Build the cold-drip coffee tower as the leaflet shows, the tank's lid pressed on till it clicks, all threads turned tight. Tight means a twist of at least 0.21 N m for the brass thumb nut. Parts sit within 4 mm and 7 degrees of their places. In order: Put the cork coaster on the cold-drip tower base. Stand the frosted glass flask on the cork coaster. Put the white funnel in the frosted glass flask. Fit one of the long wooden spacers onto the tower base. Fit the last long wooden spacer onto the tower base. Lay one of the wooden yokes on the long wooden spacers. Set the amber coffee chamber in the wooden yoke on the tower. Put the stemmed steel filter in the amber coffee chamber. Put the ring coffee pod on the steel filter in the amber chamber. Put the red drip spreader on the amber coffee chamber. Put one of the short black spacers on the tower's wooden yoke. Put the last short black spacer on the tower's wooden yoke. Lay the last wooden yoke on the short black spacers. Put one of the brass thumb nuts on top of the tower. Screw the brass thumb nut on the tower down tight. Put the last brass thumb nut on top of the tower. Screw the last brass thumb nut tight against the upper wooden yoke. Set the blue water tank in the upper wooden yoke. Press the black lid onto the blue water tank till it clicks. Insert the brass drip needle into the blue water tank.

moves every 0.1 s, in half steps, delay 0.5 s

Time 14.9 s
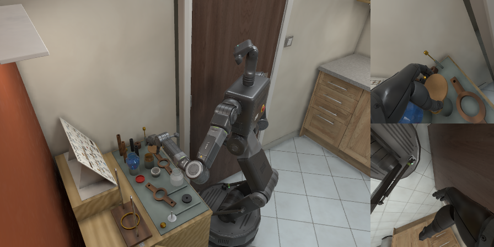C536 R585831641591542492467580550096t515488623i521606624m504606625r487607622l472604602e625774635 L448781571484598514554520418075t515497625i524406626m506407625r490458556l478458551e513739481

L484516396500456493500
L479516395498456494500
L472514395498456494500
L467512398497458492500
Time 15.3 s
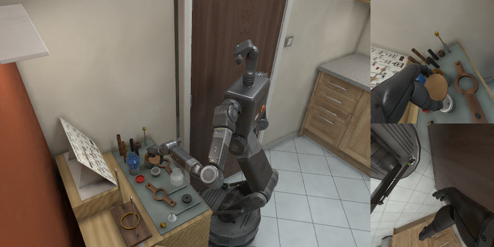C536 R585831641591542492467580550096t515488623i521606624m504606625r487607622l472604602e625774635 L451784550486599509575517436075t515497625i524406626m506407625r490458556l478458551e529738474

L461512397497456492500
L460512399498458494500t500483499i499508501
L460512396498458494500
L460510396498458494500
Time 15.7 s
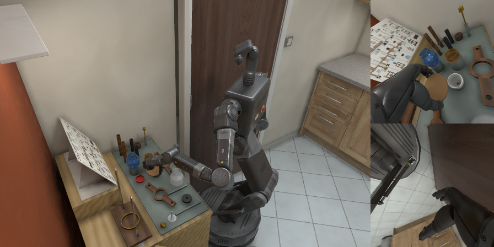C536 R585831641591542492467580550096t515488623i521606624m504606625r487607622l472604602e624775635 L449788529488599506591513461075t516497625i524406626m506407626r490457556l478458551e541740473

L461508397498456494500
L460510399498456494500e469500505
L461512397498458494500
L460512399498458494500
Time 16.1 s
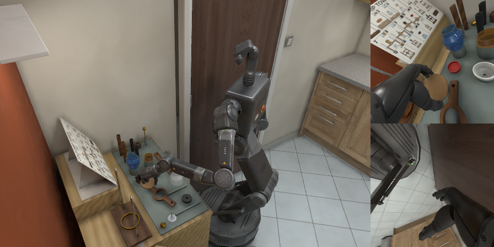C536 R585831641591542492467580550096t515488623i521606624m504606625r487607622l472604602e624775635 L443790509492600502599508489075t516497625i524406626m506407625r490457556l478458551e543743475

L462516402498458494500t499483500
L466520411498460494500
L474526430497468495500
L481526452498478497500
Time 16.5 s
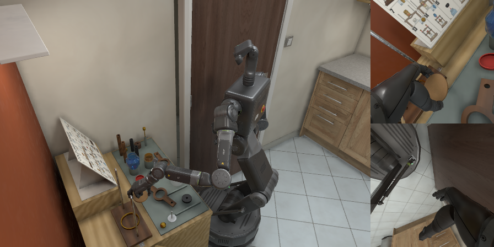C536 R585831641590542492467580550096t515488623i521606624m504606625r487607622l472604602e624774635 L435793488496600500598504518075t516497624i523406626m506407626r490457556l478458551e538744476

L488518477497488500500
L495508493
hold
hold
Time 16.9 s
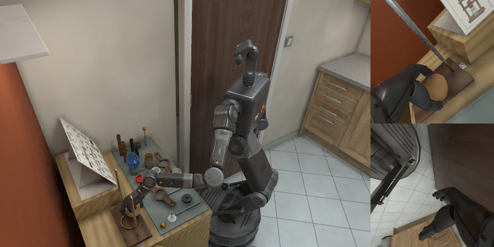C536 R585831641591542492467580550096t515488623i521606624m504606625r487607622l472604602e625774635 L428796468501600500590500544075t515497624i523406626m506407626r490457556l478458551e529744478

hold
hold
hold
L498498504
